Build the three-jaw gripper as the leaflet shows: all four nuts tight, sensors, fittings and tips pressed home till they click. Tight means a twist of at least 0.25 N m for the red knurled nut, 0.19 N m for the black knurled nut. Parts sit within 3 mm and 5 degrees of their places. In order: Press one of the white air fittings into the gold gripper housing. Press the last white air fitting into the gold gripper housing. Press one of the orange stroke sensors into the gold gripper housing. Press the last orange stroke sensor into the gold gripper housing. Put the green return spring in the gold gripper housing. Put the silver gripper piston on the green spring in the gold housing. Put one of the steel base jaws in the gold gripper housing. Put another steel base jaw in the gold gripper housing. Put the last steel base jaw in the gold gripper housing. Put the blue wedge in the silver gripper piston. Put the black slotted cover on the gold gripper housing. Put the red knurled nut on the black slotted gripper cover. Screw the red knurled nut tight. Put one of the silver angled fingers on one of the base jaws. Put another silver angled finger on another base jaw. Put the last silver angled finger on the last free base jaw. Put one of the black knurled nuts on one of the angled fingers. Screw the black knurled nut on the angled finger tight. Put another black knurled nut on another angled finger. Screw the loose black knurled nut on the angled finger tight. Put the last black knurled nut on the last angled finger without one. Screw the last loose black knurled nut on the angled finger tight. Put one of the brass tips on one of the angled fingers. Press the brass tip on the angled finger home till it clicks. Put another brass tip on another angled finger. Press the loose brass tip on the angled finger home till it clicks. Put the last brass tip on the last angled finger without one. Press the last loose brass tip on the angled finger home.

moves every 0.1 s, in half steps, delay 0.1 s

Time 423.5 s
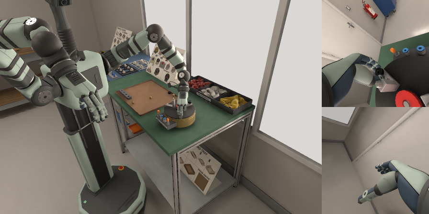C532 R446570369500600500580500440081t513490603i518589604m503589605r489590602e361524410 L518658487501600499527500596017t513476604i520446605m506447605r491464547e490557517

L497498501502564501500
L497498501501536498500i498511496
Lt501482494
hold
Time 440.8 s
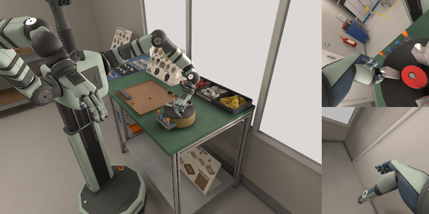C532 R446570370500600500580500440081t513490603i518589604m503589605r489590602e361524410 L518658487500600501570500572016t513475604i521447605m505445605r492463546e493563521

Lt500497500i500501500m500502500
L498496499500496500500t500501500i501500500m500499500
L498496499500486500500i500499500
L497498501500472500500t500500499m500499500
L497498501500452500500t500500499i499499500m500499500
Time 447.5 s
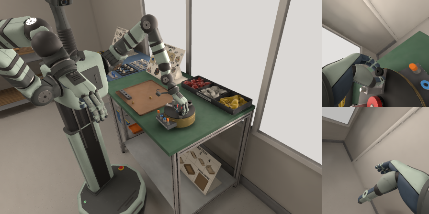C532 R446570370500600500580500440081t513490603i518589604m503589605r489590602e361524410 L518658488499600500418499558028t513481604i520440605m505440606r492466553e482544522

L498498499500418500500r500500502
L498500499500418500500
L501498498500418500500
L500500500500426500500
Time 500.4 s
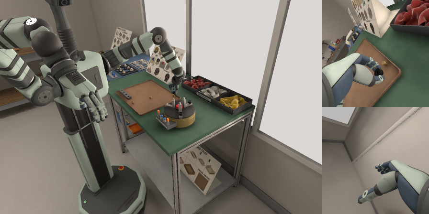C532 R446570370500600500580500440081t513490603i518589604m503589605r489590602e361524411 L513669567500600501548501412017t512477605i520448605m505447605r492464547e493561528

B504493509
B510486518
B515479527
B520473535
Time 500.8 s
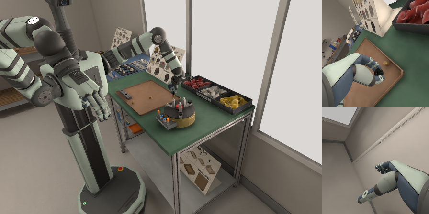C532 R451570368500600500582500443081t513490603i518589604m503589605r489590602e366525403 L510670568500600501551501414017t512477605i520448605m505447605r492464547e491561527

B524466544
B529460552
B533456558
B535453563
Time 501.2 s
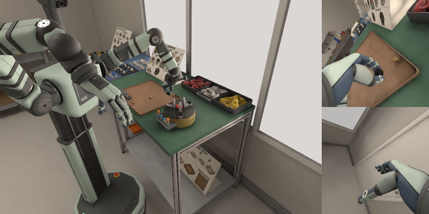C532 R466570361500600500588500453081t513490603i518589604m503589605r489590602e376525387 L501669566500600501561501421017t512477605i520448605m505447605r492464547e487561524

B538449567
B541446571
B542446573
B542446574
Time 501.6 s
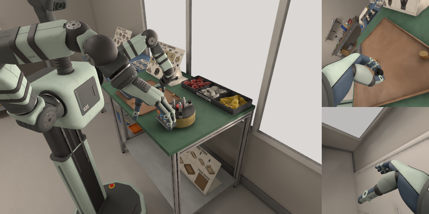C532 R493570354500600500596500472081t513490603i518589604m503589605r489590602e400524362 L486669562499600501576501435017t512477605i520448605m505447605r492464547e481562518

B542445573
B541446572
B538449568
B537451565
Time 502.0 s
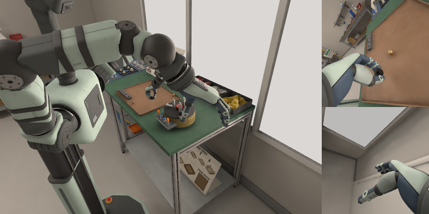C532 R524570352500600500600500494081t513490603i518589604m503589605r489590602e431524340 L471669553499600501588501453017t512477605i520448605m505447605r492464547e476562510

B533456558
B529460552
B525466545
B521471538
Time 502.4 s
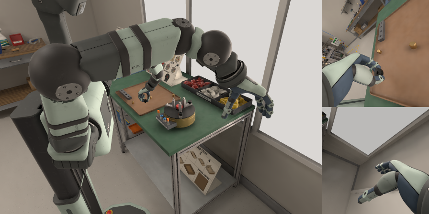C532 R552571356500600500599500514081t513490603i518589604m503589605r489590602e465524325 L460669544499600501596501472017t512477605i520448605m505447605r492464547e472561501

B516478530
B510485520
B505492510
hold
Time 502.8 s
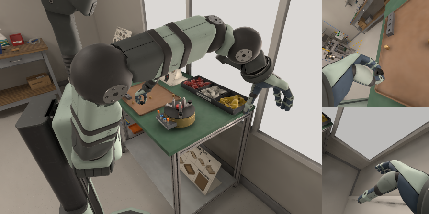C532 R562571360500600500598500522081t513490603i518589604m503589605r489590602e475524323 L456669539499600501598501479017t512477605i520448605m505447605r492464547e472561499

hold
hold
hold
hold
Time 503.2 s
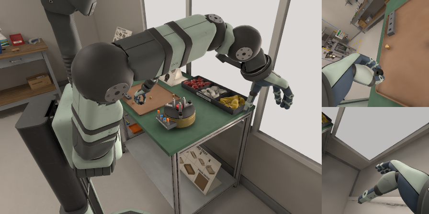C532 R561570361500600500598500522081t513490603i518589604m503589605r489590602e476524322 L455669540499600500598501480017t512477605i520448605m505447605r492464547e471561499

hold
hold
hold
hold
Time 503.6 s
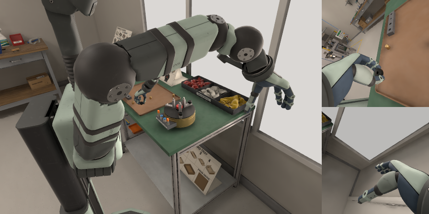C532 R562570361500600500598500522081t513490603i518589604m503589605r489590602e476524322 L455669539499600500598501480017t512477605i520448605m505447605r492464547e472561499

hold
L501490498
L504478495
L514464490500502500500
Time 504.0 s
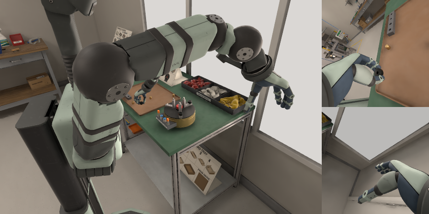C532 R562570361500600500598500522081t513490603i518589604m503589605r489590602e476524322 L455668539499600500598501480017t512477605i520448605m505447605r492464547e471560498

L525452481500504500500
L544440470500506500500
L561434463500508500500
L574428455500508500500
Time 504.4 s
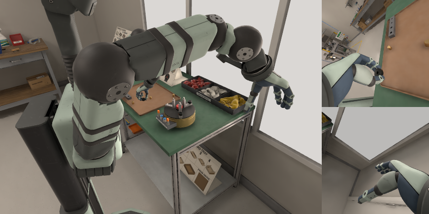C532 R562570361500600500598500522081t513490603i518589604m503589605r489590602e476524322 L462659536499600500597501477017t512477605i520448605m505447605r492464547e472553493

L584424450500508500500
L587426449500510500500
L589434448500510500500
L590460446500510500500t501487496i499506498m500506498
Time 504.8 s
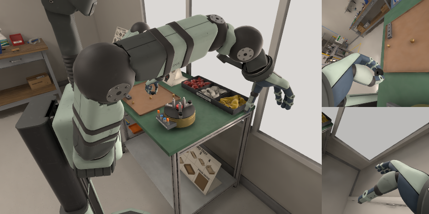C532 R562570361500600500598500522081t513490603i518589604m503589605r489590602e476524322 L482641525500600501595501469017t512477605i520448605m505447605r492464547e477543475

L587494449500510500500
L558536467498508499500
L528564484
L508566496
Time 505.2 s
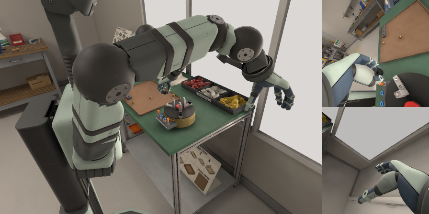C532 R562570360500600500598500522081t513490603i518589604m503589605r489590602e476524322 L498641516499600501593501464017t512476604i520448605m505446606r492464547e482548469

L500552500
L496534501
L496520499
hold
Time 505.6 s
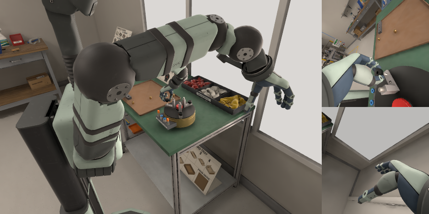C532 R562570361500600500598500522081t513490603i518589604m503589605r489590602e476524322 L499653516500600500593500463017t512476604i520448605m505446606r492464547e486555473

hold
hold
hold
hold
hold
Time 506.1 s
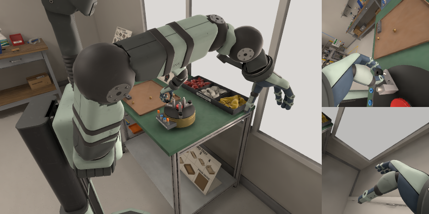C532 R562570361500600500598500522081t513490603i518589604m503589605r489590602e476524322 L499654516500600500593500463017t512476604i520448605m505446606r492464547e486556473

L497500501
hold
hold
L496498499
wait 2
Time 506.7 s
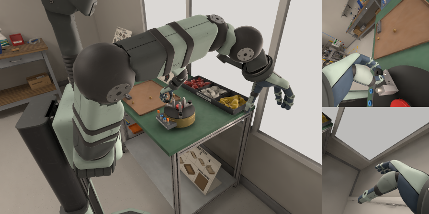C532 R562570361500600500598500522081t513490603i518589604m503589605r489590602e476524322 L499655516500600500593500463017t512476604i520448605m505446606r492464547e486556473

L499500502
L501504504
L501506504
L499508502
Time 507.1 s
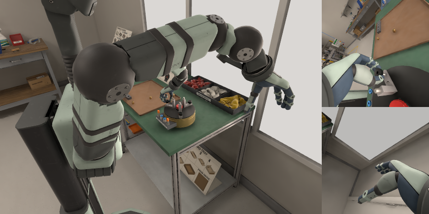C532 R562570361500600500598500522081t513490603i518589604m503589605r489590602e476524322 L499655517500600500593500463017t512476604i520448605m505446606r492464547e487556474

L498510499
L498510499
L498508499
hold
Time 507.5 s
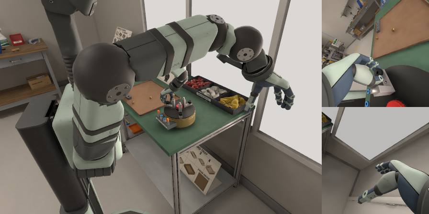C532 R562570360500600500598500522081t513490603i518589604m503589605r489590602e476524322 L499657517500600500593500463017t512476604i520448605m505446606r492464547e487558474

L497500501
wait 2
L496498499502514501500t502483495i499508498m500509497
L497496497502532501500t502482494i499508497
L497496497500552500500t501481494
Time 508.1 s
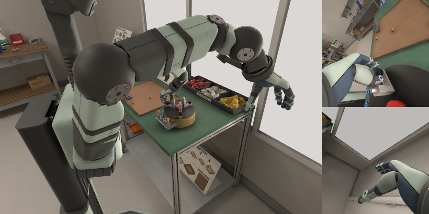C532 R562570360500600500598500522081t513490603i518589604m503589605r489590602e476524322 L499658517499600501591501459016t512477604i520449605m505447606r492464547e488558473

L496496499501570498500t501482494
L496496499501590498500
L496496501500604500500e492468460
L496498501500610500500t500483495i498507498
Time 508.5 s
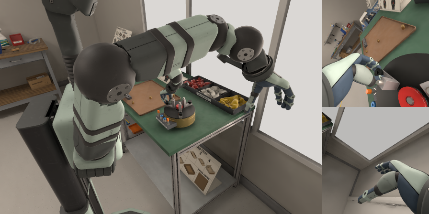C532 R562570360500600500598500522081t513490603i518589604m503589605r489590602e476524322 L499658516500600501551501414016t513477604i521449605m505447606r492464547e486550464

L496498501500610500500
L496498501500608500500
L495498503500606500500t499485495m499507497e466480552
L495498503500594500500t499486496i499507498
